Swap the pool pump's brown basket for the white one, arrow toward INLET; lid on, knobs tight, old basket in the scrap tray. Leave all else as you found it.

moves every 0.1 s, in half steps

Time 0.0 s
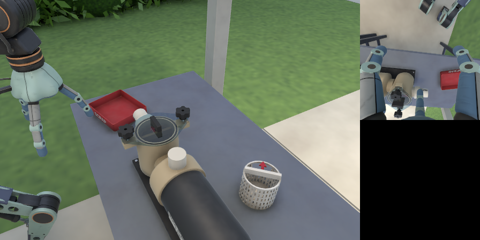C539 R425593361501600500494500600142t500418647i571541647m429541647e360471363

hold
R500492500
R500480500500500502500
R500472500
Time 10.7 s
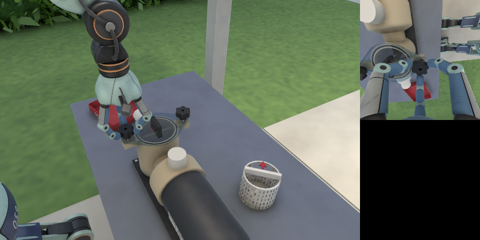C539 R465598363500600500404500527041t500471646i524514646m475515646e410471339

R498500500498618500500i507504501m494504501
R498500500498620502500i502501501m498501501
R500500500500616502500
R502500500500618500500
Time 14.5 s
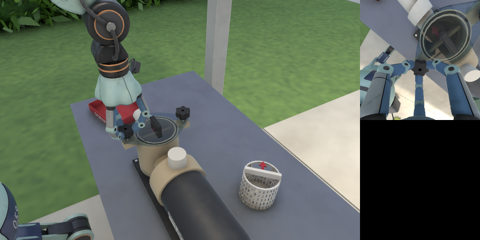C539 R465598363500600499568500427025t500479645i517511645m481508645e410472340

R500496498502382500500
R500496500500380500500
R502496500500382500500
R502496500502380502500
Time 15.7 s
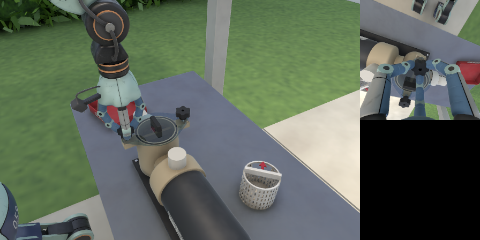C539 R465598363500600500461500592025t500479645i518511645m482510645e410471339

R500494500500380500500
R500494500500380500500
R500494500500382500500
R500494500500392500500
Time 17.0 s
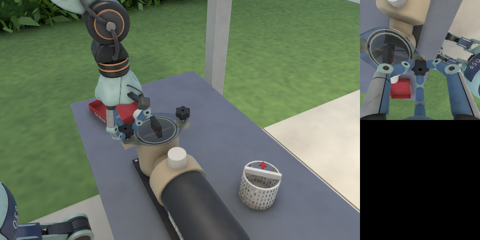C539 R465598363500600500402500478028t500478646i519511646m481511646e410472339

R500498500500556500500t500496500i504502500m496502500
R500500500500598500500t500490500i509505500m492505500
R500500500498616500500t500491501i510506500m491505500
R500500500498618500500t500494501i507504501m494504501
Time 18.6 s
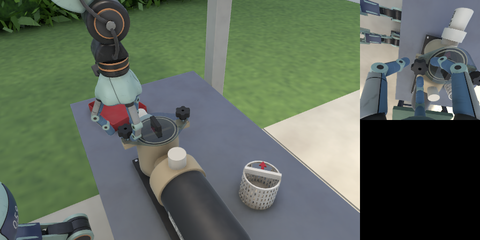C539 R465597363500600500598500518051t500467647i529517647m471517647e410471339

R500500500500620500500
R500500500498618500500
R500500500498618500500
R500500500500618500500
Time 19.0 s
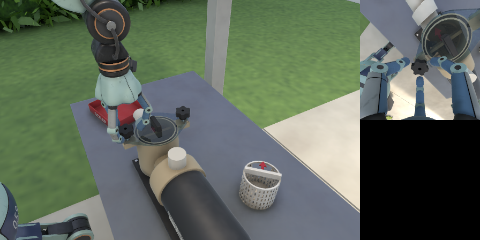C539 R465597363500600500567500426051t500467647i529517647m471517647e410472339

R500500500500620498500
R500500500498618500500
R500500500498606500500
R500500500498590500500
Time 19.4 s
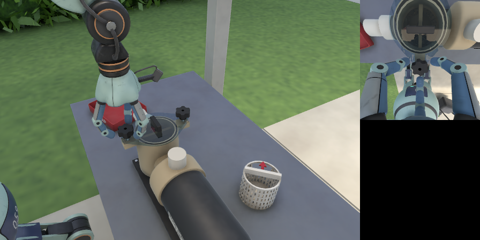C539 R465597363500600500487500401051t500467647i529517647m471517647e410472339

R500500500500554500500
hold
hold
hold
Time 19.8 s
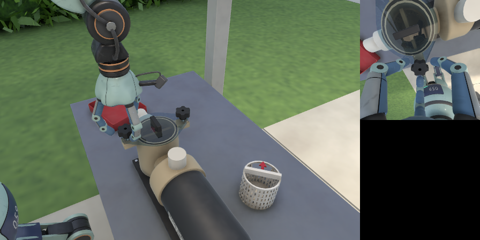C539 R465597363500600500464500407051t500467647i529517647m471517647e410472339

Rt500512500i489493500m511494500
R498500500500498498500
R498500500500494498500t500512500i489493500m511494500
R500500500500482500500t500504498i494496497m506496497
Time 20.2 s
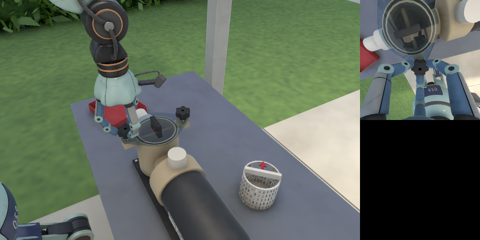C539 R465597363501600500466500406030t500477647i520511647m479512647e409471339

R500500500500442502500t500515493i481489489m520489489
R500500500500404500500t500526485i469482477m532481477
R500498500500384500500t500532480i463478469m538478469
R500498500500380500500t500534477i462476465m540477464
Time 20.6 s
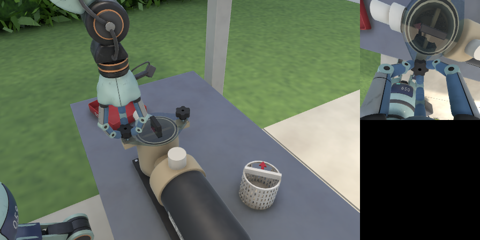C539 R465598363500600500538500407026t500479646i517511646m481511646e410471339

R500498500500380500500
R500496500502382500500t500533478m539477465
R500496500502382500500
R500496500500382500500
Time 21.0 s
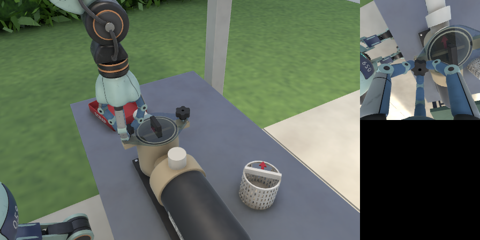C539 R465598363500600500596500472025t500479645i517511645m482511646e410471339

R500496500500382500500
R500496498500382502500
R500496498500382500500
R500496500500382500500
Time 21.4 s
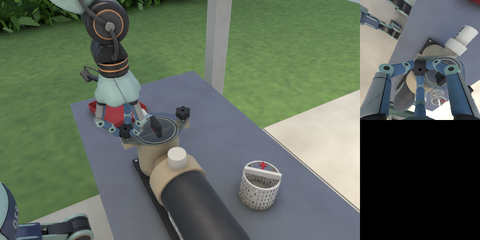C539 R465598363501600500582500557025t500479645i517511646m482511646e410471339

R500496498500382500500
R500496498500380502500
R500496500500380500500i463475466
R500494500500382500500
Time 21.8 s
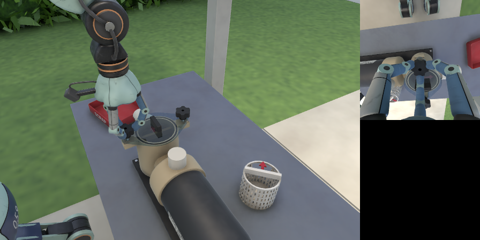C539 R465598363501600500506500600025t500479645i517511646m482511646e409471339

R500494498500382500500
R500496498500382502500
R500494500500382500500
R500494500502380500500
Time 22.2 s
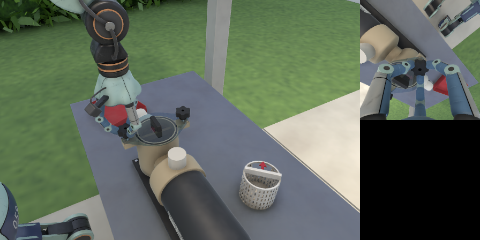C539 R465597363500600500434500575025t500479645i517511646m482511646e409471339

R500494500500380500500
R500494500500382500500i464474465m538476465
R500494500500396500500
R500494500500416500500
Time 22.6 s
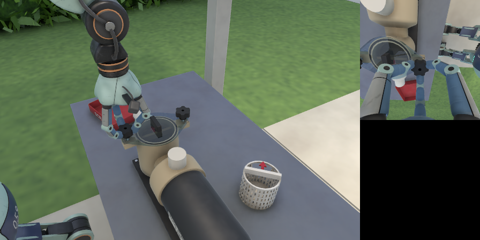C539 R465597363500600500400500500025t500479645i517511646m482511646e409471339

R500494500500450500500
hold
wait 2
R500496500t500518491i479485486m522486486
R500498500t500501500i499500500m501500500
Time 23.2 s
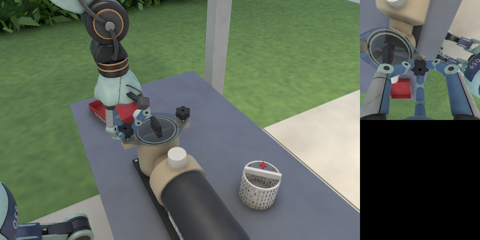C539 R465597363500600500402500478026t500479645i518511646m482511646e409471339

R500498500500502500500t500498500i502501500m498501500
R500498500500514500500t500496500i503502500m497502500
R500500500500554500500t500490500i509504500m492504500
R500500500500596500500t500489500i510505500m491504500
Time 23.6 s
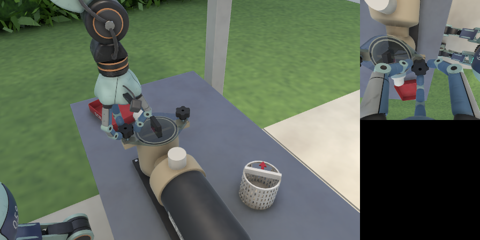C539 R465597363500600500400500496036t500474646i521513646m478514646e409471339

R500500500500614500500t500493500i507503500m493503500
R500500500500618500500t500498500m497501500
R500500500500620500500i501500500
R500500500498620500500
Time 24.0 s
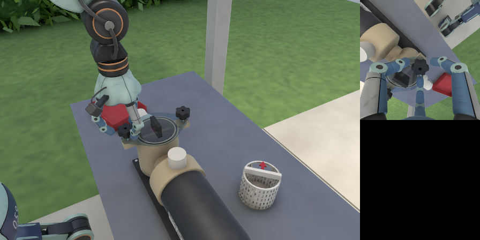C539 R465597363500600500433500574050t500467646i528516646m471517646e409471339

R500500500498620500500
R500500500500618500500
R500500500500620500500
R500500500500618500500
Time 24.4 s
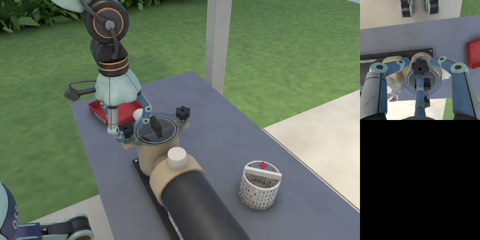C539 R465597363500600500527500596050t500467646i528516646m471516646e409471339

R500500500500620500500
R500500500500620500500
R500500500500620500500
R500500500500618500500
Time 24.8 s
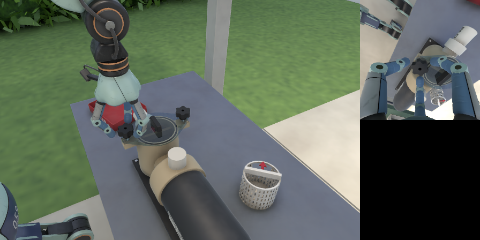C539 R465597363500600500592500539050t500467646i528516646m471516646e409471339

R500500500500618500500
R500500500500620500500
R500500500498620500500
R500500500498618500500
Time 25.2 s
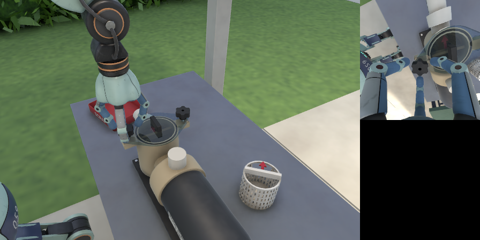C539 R465597363500600500593500463050t500467646i528516646m471516646e409471339

R500500500500620500500
R500500500500618498500
R500500498498620500500
R500500500500616500500
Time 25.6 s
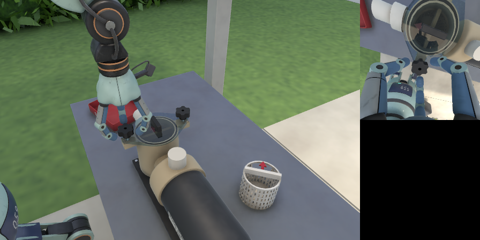C539 R465597363500600500518500402050t500467646i528516646m471516646e409471339

R500500500500606500500
R500500500498590500500
R500500500498550500500
R500500500500516500500
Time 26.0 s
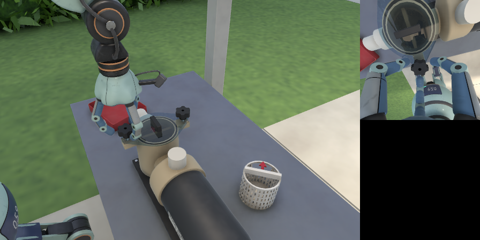C539 R465597363500600500466500406050t500467646i528516646m471516646e410471339

hold
hold
Rt500510500i490495500m510494500
R500500500500498498500
R500500500500494498500t500511500i490494500m510494500
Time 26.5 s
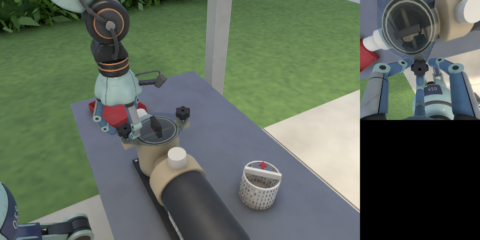C539 R465597363500600500466500406036t500474646i523513646m477513647e409471339

R500500500500482500500t500502501i499499500m501499500
R500500500500444502500t500509496i487492493m513493493
R500500500500404500500t500522487i471483480m529484480
R498500500500384500500t500534478i460477466m541478465
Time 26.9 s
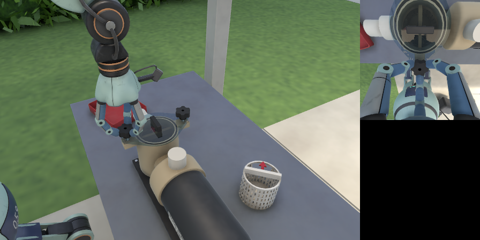C539 R465597363500600500506500400027t500478645i518511645m481510645e409471339

R498498500500382500500i462478467
R498498500502382500500
R498496498502380500500t500531480i462480468
R500496498500380500500m538477467
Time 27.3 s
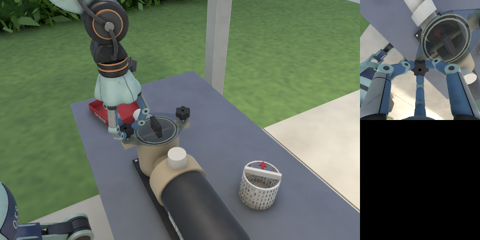C539 R465597363501600501581500442025t500479645i518509645m482511645e409471339

R500496498500380500500
R500496498500380500500
R500496498500380500500
R500496498500380500500
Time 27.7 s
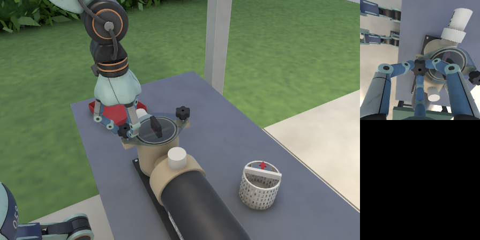C539 R465597363501600500599499517025t500479645i518509645m482510645e409471339

R500496498500380500500
R500496498500382500500
R502496498500382500500
R502496498500380500500
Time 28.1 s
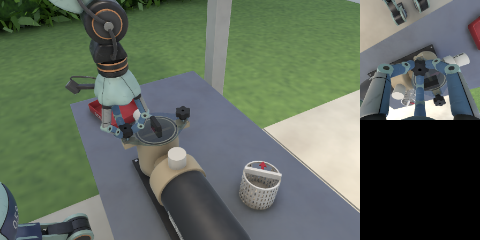C539 R465597363500600500538499593025t500479645i518509645m482511645e409471339

R502496498500382500500i461481468
R502496500500380500500
R502496500500380500500
R502496500500380500500
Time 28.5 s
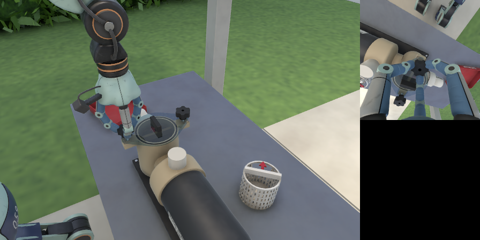C539 R465597363500600500451500587025t500480645i518510645m481510645e409471339

R502496500500382500500
R502496500500382500500
R502494500500384500500
R500496500500396500500
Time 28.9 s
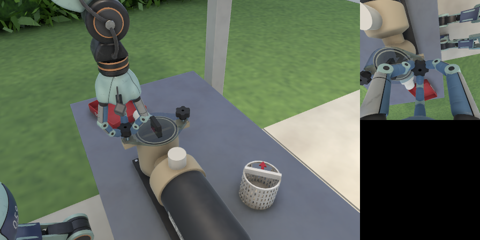C539 R465597363500600500402500518025t500480645i518510645m481511645e409471339

R500500500500416500500
R500502500500452500500
R500500500502482500500
hold
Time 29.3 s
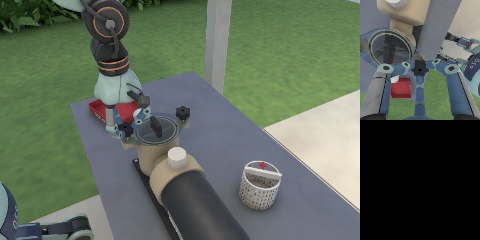C539 R465597363500600500403500477025t500480645i518510645m481511645e409471339

hold
R498492500t500529482i463482471m537478470
R498482500t500526485i466484476m533480475
R500478500t500523487i469486479m531481478
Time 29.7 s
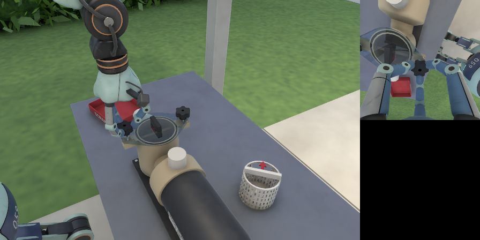C539 R465595363500600500403500477025t500480645i517510645m481510645e408471338

R500480500t500521488i471487481m529483480
Rt500520489i473487483m528484481
R500496500t500519490i475487484m528485482
Rt500518491i476487485m527485483
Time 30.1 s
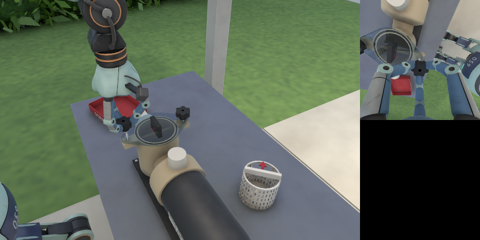C539 R465592363500600500403500478026t500480644i516512645m480510646e406470338

hold
R502498502498504500500t500517492i477488486m526486484
R508482510498522500500
R515468524500544498500
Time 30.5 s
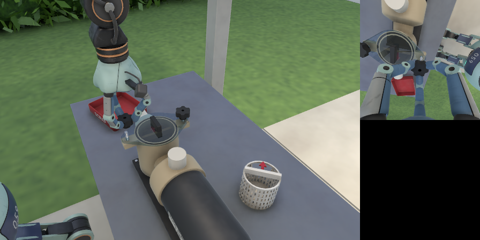C539 R466589364500600500401500489026t500479645i517512645m480510646e406470338

R532466548500570498500i478488487
R552476571500590500500
R563492585500600500500
R565506588500604498500
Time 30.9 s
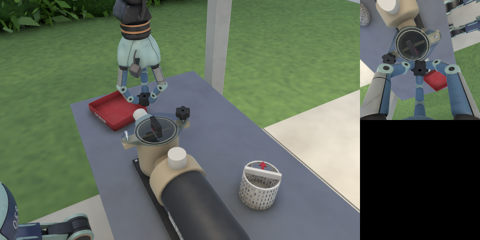C539 R478586380501600499415501553026t500479645i517511645m480510646e413473343

R561518585501602496500m527487484
R561528587501606496500
R558542580501604496500
R554554573503604497500
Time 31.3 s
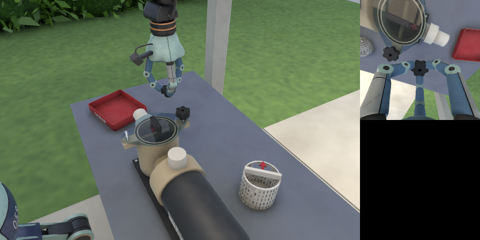C539 R489592396502600498468502595026t500479645i517511645m480511646e427483355

R549570566503604497500
R541582556503604497500t499517492
R531594544503604495500
R524600530503604495500
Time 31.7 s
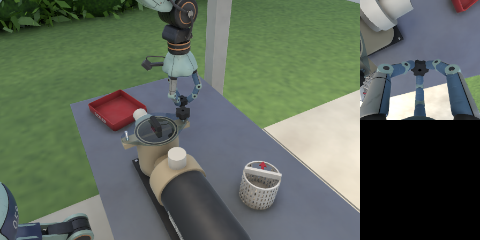C539 R498609409502600498545501589026t500479645i517511645m480511646e438498366

R515604518503602495500
R508606510503602495500
R503590505503584495500
R502570500503564497500
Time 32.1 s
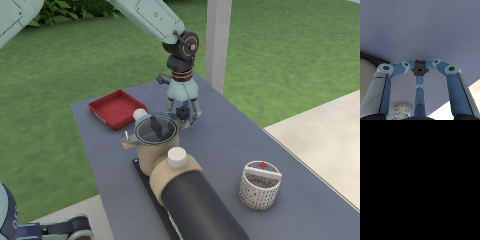C539 R500631412504600498593498538026t500479645i517511645m480511646e446511372

R500546500502536498500
R500528500
hold
R500504498
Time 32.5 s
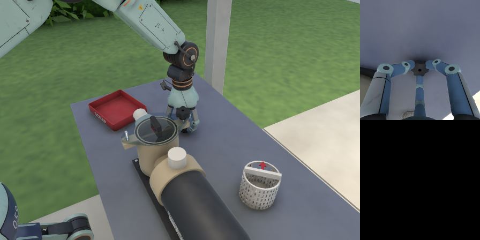C539 R500638412504600498597497523026t500479645i517511645m480511646e448515374

hold
hold
R500502500t499517492i479488488m527488484
R500504500
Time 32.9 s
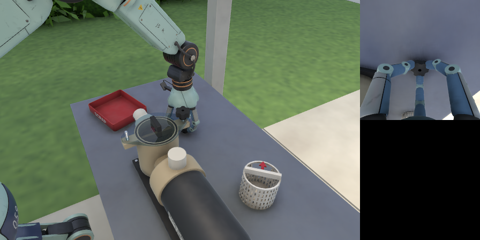C539 R500638412504600498597497523026t500479645i517511645m480511646e448515374

R500506500
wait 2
R500502500t499509496i489494495m515493493
R500500500t500501500i499500500m501500500
Rt500498500i502501500m498501500
Rt500496500i503502500m497502500
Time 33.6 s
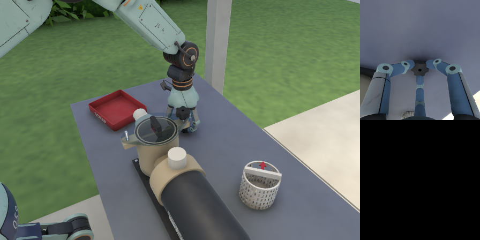C539 R500638412504600498597497523031t500477645i519512646m478512646e448515374

Rt500491500i508504500m493504500
R500498500500502500500t500490501i509505501m492505500
R500478500500508500500t500493501i507503501m495503500
R498456500502520500500
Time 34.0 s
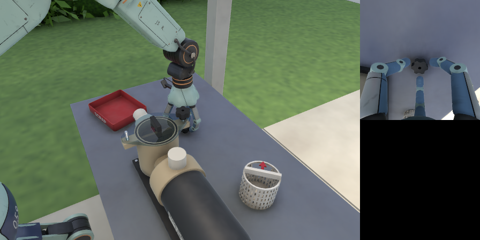C539 R500635412504600498598497518048t500468646i527516646m472516646e447514373

R498436498502548498500
R499418496502578498500
R498408489504594501500
R500408482504598501500
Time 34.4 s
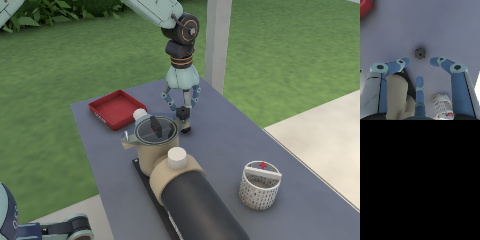C539 R500617410503600499592497460049t500468646i528516646m472516646e442504369

R500410471502602500500
R498416463502600500500
R496420452502600500500
R497426440502600502500
